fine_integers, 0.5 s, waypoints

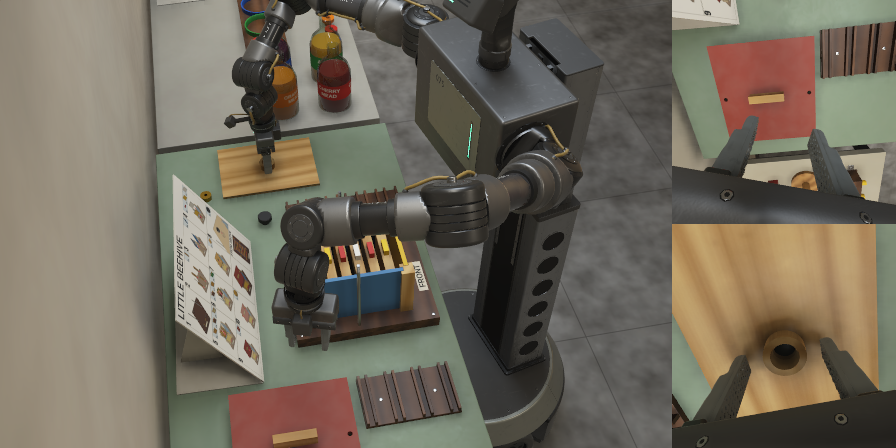R 426 -464 798, 0 -1 -100, -22 -97 1, 70. L 599 336 1088, 0 0 -100, -85 53 0, 50. Base. Camera 868 1213 2382, -24 -64 -73, -92 38 -3
42568,-46377,79781,31159,-3506,30,6964,59861,33576,108801,15268,-27437,-31,5015,0,0,0

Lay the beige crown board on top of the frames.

42510,-46357,78624,31170,-3498,61,6964,59845,33575,108812,15389,-27409,-79,5015,69,0,-10
